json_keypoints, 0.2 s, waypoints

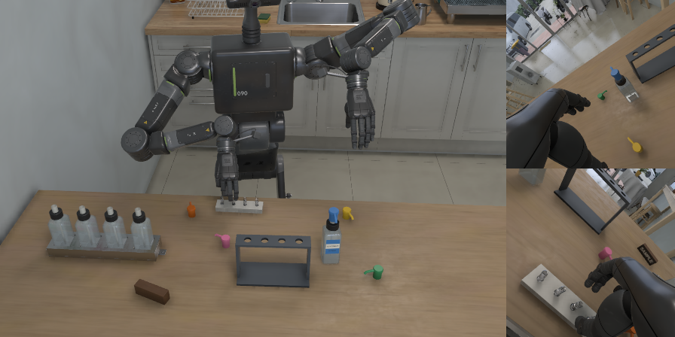R 338 -93 941, 0 0 -100, 100 -1 0, 45, tips 15 17 124, 24 77 125, 7 77 126, -10 41 66, -21 39 59. L 407 277 1187, 0 0 -100, -100 0 0, 96, tips 15 12 123, 21 -106 124, 4 -106 125, -13 -107 122, -28 -104 102. Base. Camera 1732 -91 2014, -82 4 -57, 6 100 -2
{"right": {"points": [338.3, -92.5, 1061.5, 305.8, -92.8, 941.5, 370.4, -93.3, 941.4], "thumb": [14.9, 17.4, 124.0], "index": [23.9, 76.7, 125.3], "middle": [6.6, 77.2, 125.7], "ring": [-9.5, 40.6, 66.3], "little": [-21.1, 38.8, 59.2]}, "left": {"points": [406.9, 277.1, 1306.6, 348.8, 276.8, 1186.6, 464.8, 276.9, 1186.6], "thumb": [15.0, 12.0, 123.1], "index": [21.1, -105.6, 124.2], "middle": [4.0, -106.2, 125.3], "ring": [-12.6, -106.9, 121.5], "little": [-28.2, -104.4, 102.2]}, "base": [0.0, 0.0, 0.000]}

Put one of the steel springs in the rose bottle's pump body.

{"right": {"points": [339.1, -93.0, 1061.9, 306.8, -93.3, 941.9, 371.0, -93.8, 941.8], "thumb": [14.7, 17.2, 124.0], "index": [24.4, 77.3, 125.3], "middle": [6.6, 76.6, 125.1], "ring": [-9.5, 40.7, 66.5], "little": [-21.0, 38.7, 59.1]}, "left": {"points": [406.9, 277.2, 1306.6, 348.7, 276.9, 1186.7, 464.7, 277.0, 1186.5]}}
